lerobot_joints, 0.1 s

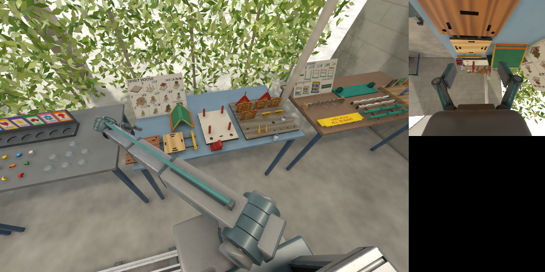R joints -34 81 185 191 -38 -106 -59, 738 300 128, 0 -71 -71, 100 1 0, 85. Torso joints 707. Base. Camera 27 146 909, 58 -21 -79, -34 -94 0
{"j1.pos": -33.8, "j2.pos": 81.3, "j3.pos": 185.2, "j4.pos": 190.9, "j5.pos": -37.8, "j6.pos": -106.3, "j7.pos": -59.2, "grip.pos": 89, "t1.pos": 706.6, "forward.pos": 0.0, "left.pos": 0.0, "turn_left.pos": 0.0}

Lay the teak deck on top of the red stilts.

{"j1.pos": -33.8, "j2.pos": 81.3, "j3.pos": 184.9, "j4.pos": 190.6, "j5.pos": -37.7, "j6.pos": -106.2, "j7.pos": -59.2, "grip.pos": 89, "t1.pos": 706.7, "forward.pos": -6.4, "left.pos": -55.9, "turn_left.pos": 4.4}
